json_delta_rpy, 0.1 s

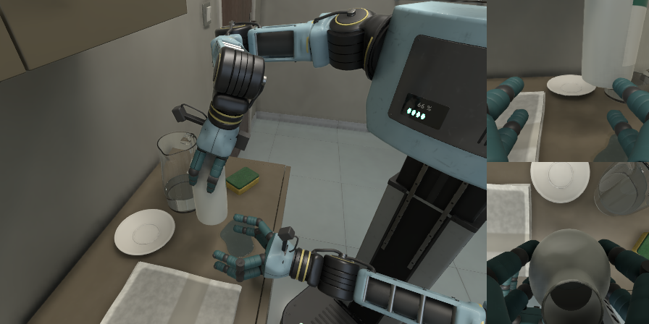R 406 -281 233, 18 -23 -96, -75 -66 2, 50, tips 19 -32 130, 19 34 131, -19 35 131, -19 -33 131. L 411 -193 107, 54 -84 0, -84 -54 0, 84, tips 19 50 131, 19 -50 131, -19 -50 131, -19 50 131. Camera 606 106 582, -48 -64 -60, -80 59 1

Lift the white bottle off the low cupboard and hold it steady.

{"right": {"position": {"x": 5.0, "y": 14.4, "z": -11.8}, "rotation": {"roll": 0.4, "pitch": -0.1, "yaw": 0.6}, "grip": 0.32}, "left": {"position": {"x": 0.4, "y": 0.0, "z": -0.2}}}
